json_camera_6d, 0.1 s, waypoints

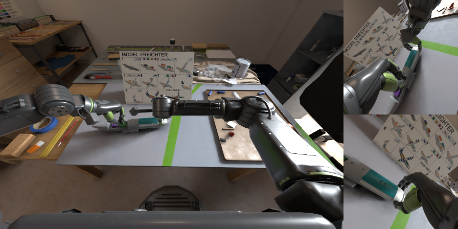R -58 26 596, -1 64 77, -10 -76 64, 37, tips 14 20 124, 24 72 125, 6 71 125, -10 43 56, -22 41 51. L -222 31 490, 1 65 76, -54 64 -54, 0, tips 15 -41 124, 24 -49 125, 6 -50 125, -10 -41 61, -21 -40 55. Base. Head 0 49. Camera 533, 0 -65 -76
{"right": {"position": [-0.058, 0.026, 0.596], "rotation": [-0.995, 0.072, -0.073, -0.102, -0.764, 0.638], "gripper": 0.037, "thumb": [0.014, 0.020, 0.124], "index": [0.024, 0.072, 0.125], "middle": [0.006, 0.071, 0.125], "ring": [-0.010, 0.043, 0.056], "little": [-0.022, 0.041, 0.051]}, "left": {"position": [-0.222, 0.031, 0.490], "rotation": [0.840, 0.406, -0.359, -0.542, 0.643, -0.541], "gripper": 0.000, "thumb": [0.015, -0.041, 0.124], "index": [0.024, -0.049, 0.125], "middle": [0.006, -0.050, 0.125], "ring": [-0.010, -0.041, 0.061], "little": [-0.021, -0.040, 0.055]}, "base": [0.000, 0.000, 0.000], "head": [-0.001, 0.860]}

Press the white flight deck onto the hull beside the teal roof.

{"right": {"position": [-0.058, 0.025, 0.595], "rotation": [-0.995, 0.073, -0.073, -0.103, -0.761, 0.641], "gripper": 0.044, "thumb": [0.014, 0.015, 0.124], "index": [0.024, 0.077, 0.125], "middle": [0.006, 0.075, 0.125], "ring": [-0.011, 0.043, 0.056], "little": [-0.021, 0.041, 0.051]}, "left": {"position": [-0.222, 0.031, 0.490], "rotation": [0.840, 0.406, -0.359, -0.542, 0.643, -0.541], "gripper": 0.000, "thumb": [0.015, -0.044, 0.123], "index": [0.023, -0.047, 0.124], "middle": [0.006, -0.048, 0.124], "ring": [-0.010, -0.042, 0.061], "little": [-0.021, -0.040, 0.055]}, "base": [0.000, 0.000, 0.000], "head": [-0.008, 0.860]}
